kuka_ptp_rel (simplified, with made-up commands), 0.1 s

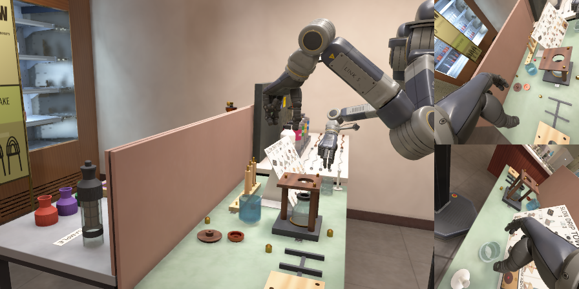R joints 98 46 -97 76 86 -80 -102, 325 -362 149, 0 0 -100, 17 99 0, 79, tips 15 0 125, 23 94 126, 6 94 125, -10 40 66, -22 39 59. L joints 78 54 -48 100 77 -101 -35, 419 369 432, 0 0 -100, -77 64 0, 74, tips 15 -2 124, 23 -91 125, 6 -91 125, -10 -41 66, -21 -39 59. Torso joints 726. Base. Camera 263 1254 559, 35 -91 -21, -93 -36 1

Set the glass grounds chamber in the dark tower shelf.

R: PTP_REL {A1 0.07, A2 0.01, A3 0.06, A4 0.08, A5 -0.02, A6 -0.11, A7 0.02}
R: GRIP(78.8)
L: PTP_REL {A1 -0.06, A2 0.06, A3 0.04, A4 -0.03, A5 0.02, A6 -0.02, A7 0.04}
SET_torso({t1 -9.1})
